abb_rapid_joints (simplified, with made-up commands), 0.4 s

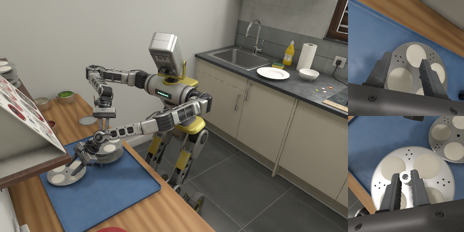R joints 100 57 -95 127 -107 55 37, 451 -111 166, 51 43 -75, 64 -77 0, 16. L joints 94 -1 -113 53 75 -33 -110, 676 -75 91, 66 -33 -67, -17 -94 31, 46. Torso joints 295. Base. Camera 1098 818 931, -68 -51 -52, -61 79 3
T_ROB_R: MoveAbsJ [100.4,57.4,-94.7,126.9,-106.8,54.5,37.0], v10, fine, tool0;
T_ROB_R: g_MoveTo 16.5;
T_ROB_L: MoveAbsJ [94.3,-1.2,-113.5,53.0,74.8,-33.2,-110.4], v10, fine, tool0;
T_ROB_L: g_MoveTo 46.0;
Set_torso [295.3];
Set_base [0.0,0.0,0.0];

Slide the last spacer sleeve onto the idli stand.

T_ROB_R: MoveAbsJ [95.8,57.5,-96.5,127.5,-113.4,51.9,39.2], v100, fine, tool0;
T_ROB_R: g_MoveTo 9.8;
T_ROB_L: MoveAbsJ [94.3,-1.1,-113.5,53.0,74.8,-33.2,-110.3], v10, fine, tool0;
